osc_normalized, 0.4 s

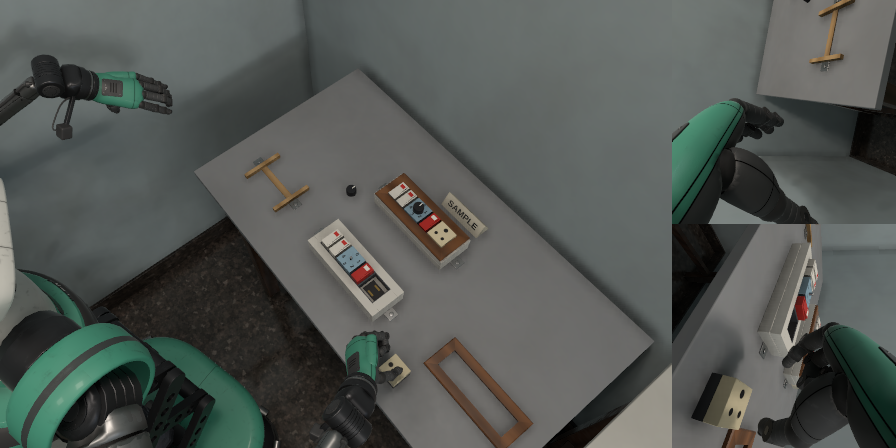R 410 -471 72, 63 -34 -70, 47 88 -1, 39, tips 15 10 125, 15 84 126, 6 44 74, -10 40 66, -21 39 59. L 518 264 181, 34 25 -91, -59 81 0, 96, tips 15 12 123, 21 -106 124, 4 -106 125, -13 -107 122, -28 -104 102. Base. Camera 144 -610 1169, 35 31 -88, 60 -80 -5

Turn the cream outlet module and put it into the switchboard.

[-0.069, -0.147, -0.067, -0.003, -0.027, 0.281, 0.18, 0.000, 0.000, 0.000, 0.000, 0.000, 0.000, 0.000, 0.000, 0.000, 0.000, 0.000, 0.000, 0.000, 0.000, 0.000, 0.000, 0.000, 0.000, 0.000, 0.000, 0.000, -1.00, 0.000, 0.000, 0.000, 0.000, 0.000, 0.000, 0.000, 0.000, 0.000, 0.000, 0.000, 0.000, 0.000, 0.000, 0.000, 0.000, 0.000, 0.000]
